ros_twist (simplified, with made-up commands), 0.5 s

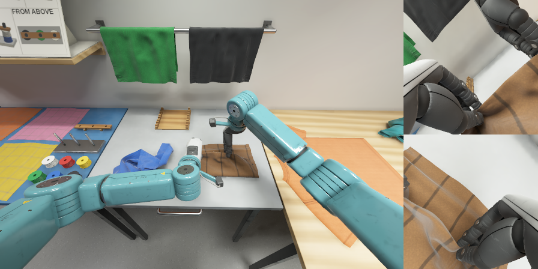R 557 -101 812, -47 0 -88, 88 -1 -47, 0, tips 15 39 125, 22 50 126, 4 49 125. L 553 20 815, 47 0 -88, -88 1 -47, 0, tips 14 -41 124, 21 -54 126, 4 -53 124. Base. Head 0 45. Camera 180 0 1290, 71 0 -71, 0 -100 0

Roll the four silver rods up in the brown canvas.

right_twist: {linear: {x: 0.002, y: -0.001, z: 0.002}, angular: {x: 0.00, y: -0.49, z: -0.01}}
right_gripper: {position: 0.000}
right_thumb: {thumb_x: 0.000, thumb_y: 0.000, thumb_z: 0.000}
right_index: {index_x: 0.000, index_y: 0.000, index_z: 0.000}
right_middle: {middle_x: 0.000, middle_y: 0.000, middle_z: 0.000}
left_twist: {linear: {x: 0.002, y: 0.000, z: 0.000}, angular: {x: 0.00, y: -0.11, z: 0.00}}
left_gripper: {position: 0.000}
left_thumb: {thumb_x: 0.000, thumb_y: 0.000, thumb_z: 0.000}
left_index: {index_x: 0.000, index_y: 0.000, index_z: 0.000}
left_middle: {middle_x: 0.000, middle_y: 0.000, middle_z: 0.000}
cmd_vel: {linear: {x: 0.000, y: 0.000}, angular: {z: 0.000}}
head: {pan: 0.00, tilt: 0.00}
